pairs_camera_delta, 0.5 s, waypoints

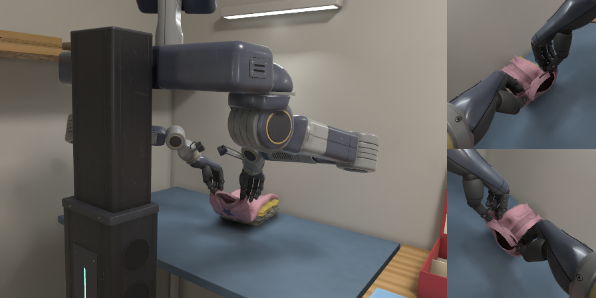R 65 163 1270, -19 95 27, 21 -23 95, 0, tips 17 49 121, 16 61 126, 4 55 124, -13 51 121, -28 53 109. L -31 149 1324, 14 99 7, -80 15 -58, 0, tips 17 -46 121, 21 -61 126, 4 -59 125, -12 -54 122, -27 -55 109. Base. Camera 484, 4 -99 -16

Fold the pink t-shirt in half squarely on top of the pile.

R: position x=+14 y=-31 z=+17 rotation rx=-1.0 ry=+1.5 rz=+0.3 thumb thumb_x=+2 thumb_y=+24 thumb_z=-14 index index_x=+4 index_y=-24 index_z=-10 middle middle_x=+1 middle_y=-8 middle_z=-4 ring ring_x=+0 ring_y=+0 ring_z=+0 little little_x=+0 little_y=+0 little_z=+0 | L: position x=+15 y=-30 z=+20 rotation rx=-0.7 ry=+1.1 rz=+1.0 thumb thumb_x=+2 thumb_y=-25 thumb_z=-14 index index_x=-1 index_y=+23 index_z=-9 middle middle_x=+1 middle_y=+8 middle_z=-4 ring ring_x=+0 ring_y=+0 ring_z=+0 little little_x=+0 little_y=+0 little_z=+0 | base forward=+0 left=+0 turn_left=+0.0
